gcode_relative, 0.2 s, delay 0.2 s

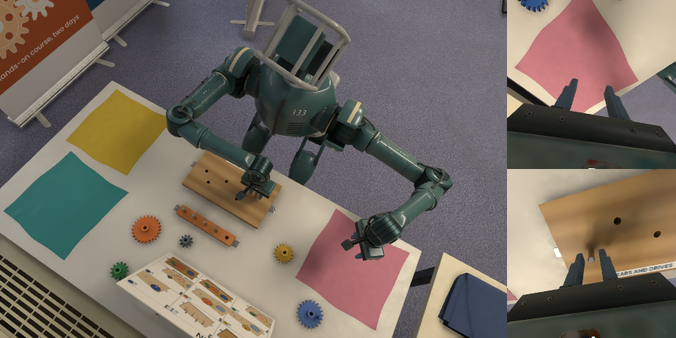R 361 54 856, 0 0 -100, 0 -100 0, 28. L 382 427 955, 1 -1 -100, -81 -58 0, 50. Base. Camera 763 208 1955, -39 -17 -90, -51 86 6

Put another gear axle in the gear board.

T1 G91 G1 X18.0 Y-5.3 Z16.0
